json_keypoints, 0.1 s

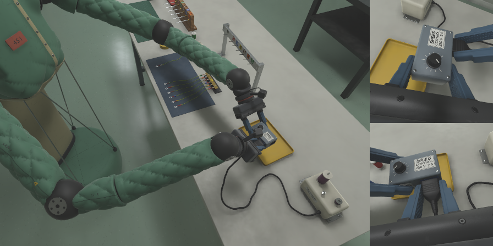R 1048 -91 129, 57 56 -60, 70 -71 -1, 28. L 1048 -22 121, 56 -56 -62, -71 -71 0, 56. Camera 911 -618 907, -15 57 -81, 97 25 0
{"right": {"points": [980.0, -158.3, 200.5, 1031.4, -73.5, 128.7, 1065.0, -107.9, 128.3]}, "left": {"points": [980.9, 44.2, 195.3, 1021.1, -49.3, 121.2, 1074.6, 4.4, 121.2]}}

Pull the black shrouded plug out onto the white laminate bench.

{"right": {"points": [977.6, -160.9, 200.5, 1038.9, -86.3, 128.5, 1052.9, -100.7, 128.4]}, "left": {"points": [979.7, 43.2, 196.4, 1024.1, -46.2, 122.2, 1070.0, 0.7, 122.2]}}
